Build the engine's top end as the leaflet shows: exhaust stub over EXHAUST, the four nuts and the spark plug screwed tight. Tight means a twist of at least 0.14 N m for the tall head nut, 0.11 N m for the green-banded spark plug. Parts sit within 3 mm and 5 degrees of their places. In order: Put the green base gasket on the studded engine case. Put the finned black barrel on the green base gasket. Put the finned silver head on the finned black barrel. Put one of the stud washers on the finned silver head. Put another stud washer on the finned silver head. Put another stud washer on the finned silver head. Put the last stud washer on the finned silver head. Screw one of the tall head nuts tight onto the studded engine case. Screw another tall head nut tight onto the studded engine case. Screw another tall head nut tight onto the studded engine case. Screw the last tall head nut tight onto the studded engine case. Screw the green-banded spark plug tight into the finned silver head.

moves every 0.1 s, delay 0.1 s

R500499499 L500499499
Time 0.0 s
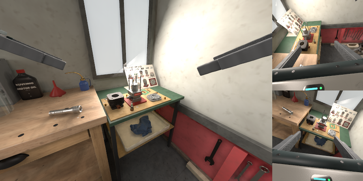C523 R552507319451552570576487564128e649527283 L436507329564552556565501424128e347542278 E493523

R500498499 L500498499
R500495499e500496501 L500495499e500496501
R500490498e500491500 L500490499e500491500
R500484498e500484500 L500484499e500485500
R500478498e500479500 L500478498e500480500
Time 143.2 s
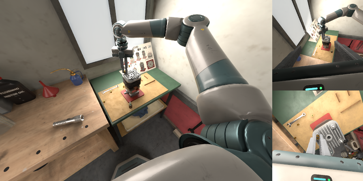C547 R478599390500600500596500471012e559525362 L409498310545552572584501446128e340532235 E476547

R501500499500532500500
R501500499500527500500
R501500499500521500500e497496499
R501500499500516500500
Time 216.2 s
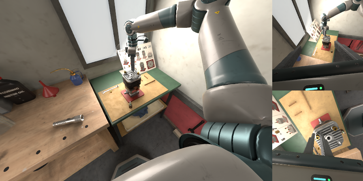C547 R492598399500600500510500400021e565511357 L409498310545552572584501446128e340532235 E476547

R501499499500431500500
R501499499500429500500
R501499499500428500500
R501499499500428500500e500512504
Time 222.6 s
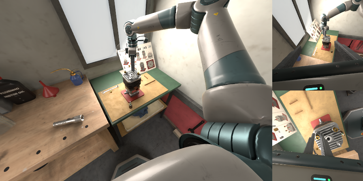C547 R492599399500600500518500402021e565513358 L409498310545552572584501446128e340533235 E476547

R501499499500430500500
R501499499500429500500
R501499499500429500500
R501500500500428500500e501512504
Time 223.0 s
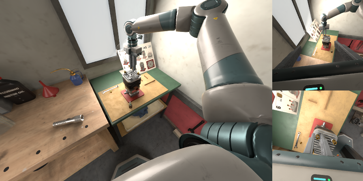C547 R492598399500600500583500444021e567517359 L409498310545552572584501446128e339532235 E476547

R501499500500428500500
R501499499500428500500
R501499499500429501500
R501500499500429500500
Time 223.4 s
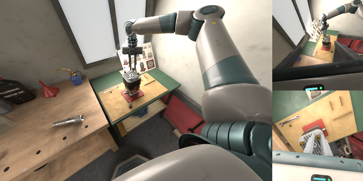C547 R492599399500600500598500521021e568521360 L409498310545552572584501446128e339533235 E476547

R501500499500429500500e499510503
R501499499500429500500
R501499499500429500500
R501499499500428500500
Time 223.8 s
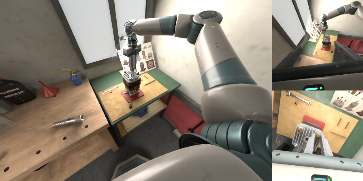C547 R492599399500600500553500585021e568524361 L409498310545552572584501446128e339533235 E476547

R501499499500428500500e499509502
R501500499500428500500
R501499499500429500500
R501499499500429500500
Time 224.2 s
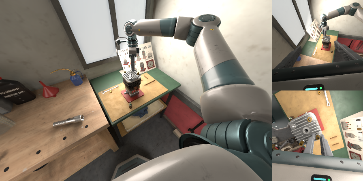C547 R492599399500600500475500597021e569527361 L409498310545552572584501446128e339533235 E476547

R501499499500429500500e498507502
R501500499500428500500
R500499499500428500500
R500499499500428500500
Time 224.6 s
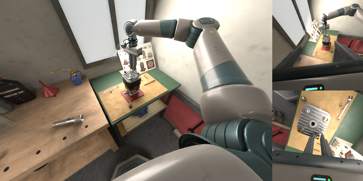C547 R493599399500600500413500549021e570529362 L409498310545552572584501446128e339532235 E476547

R501499499500429500500
R501499499500433500500e497506502
R501499499500451500500
hold
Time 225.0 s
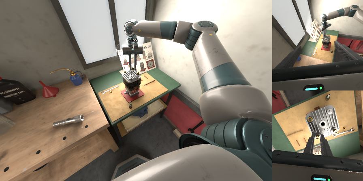C547 R492599399500600500403500474021e570531362 L409498310545552572584501446128e339532235 E476547

R501499499
hold
R501499500500499500500
hold
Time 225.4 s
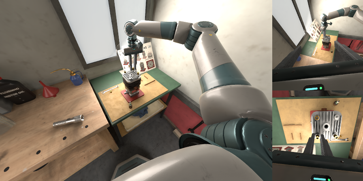C547 R492599399500600500409500459021e570531362 L409498310545552572584501446128e339533235 E476547

R501499499
hold
R501499499500500500485
R501499499
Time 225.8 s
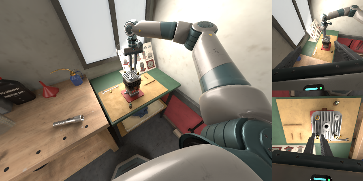C547 R493599399500600500409500459013e570531362 L409498310545552572584501446128e339533235 E476547

R501499499500512500500
R500499499500534500500
R501500499500554500500
R501500499500565500500e495494500
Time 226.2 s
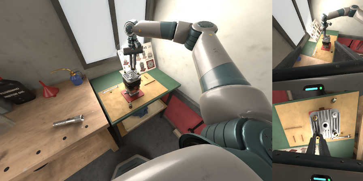C547 R492599400500600500401500487012e570531362 L409498310545552572584501446128e339533235 E476547

R501500499500569500500
R501500499500571500500
R501500499500571500500
R501500499500571500500e495492499
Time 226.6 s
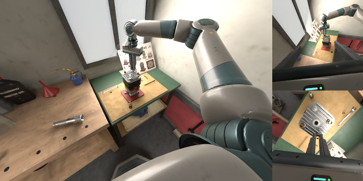C547 R493599400500600500421500561012e569529362 L409498310545552572584501446128e339533235 E476547

R501500499500571500500
R501500499500572500500
R501500499500572500500
R501500499500572500500
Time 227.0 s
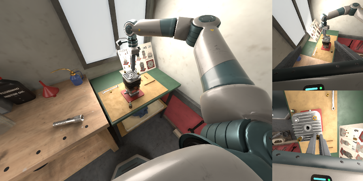C547 R492599400500600500489500599012e569526361 L409498310545552572584501446128e339533235 E476547

R501500499500571500500e495493499
R501500499500571500500
R501500499500571500500
R501500499500572500500
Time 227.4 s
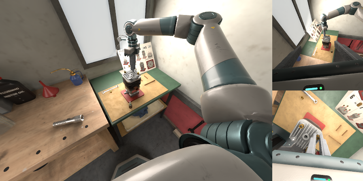C547 R492599400500600500564500577012e568523361 L409498310545552572584501446128e339532235 E476547

R501500499500572500500e495490498
R501500499500572500500
R500500499500571500500
R500500499500571500500
